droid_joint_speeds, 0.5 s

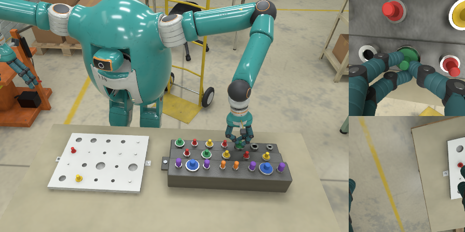R joints 95 94 -61 127 113 -95 -32, 340 -285 276, 0 0 -100, 0 100 0, 126, tips 0 -75 146, 12 74 147, -12 74 147. L joints 101 121 -120 121 -100 61 -59, 265 546 78, 2 17 -99, 17 -97 -16, 0, tips 0 9 145, 12 -11 147, -12 0 143. Torso joints 469. Base. Camera 960 456 830, -71 -17 -69, -23 97 0

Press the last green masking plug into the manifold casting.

[0.01, -0.01, 0.00, 0.00, 0.00, -0.01, 0.01, 0.00, 0.000, 0.000, 0.000, 0.000, 0.000, 0.000, 0.000, 0.000, 0.000, -0.03, -0.04, -0.04, -0.03, -0.02, -0.07, 0.02, 1.00, 0.000, -0.006, -0.003, 0.000, -0.006, 0.004, 0.000, 0.000, 0.000, -0.001, 0.000, 0.000, 0.000]
